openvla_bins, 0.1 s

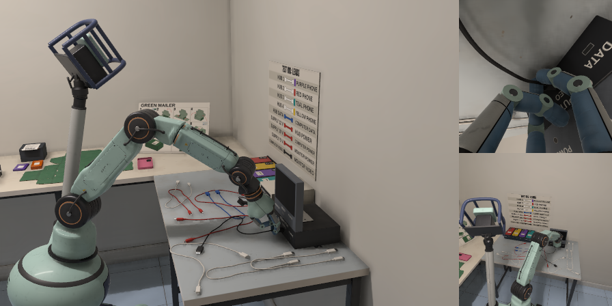R 147 266 1427, 42 83 37, 87 -48 9, 13, tips 0 28 100, 8 5 146, -5 4 146. Base. Camera 710, -2 -95 -30

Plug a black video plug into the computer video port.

127 128 128 128 128 128 33 128 128 128 128 128 128 128 128 128 128 128 128
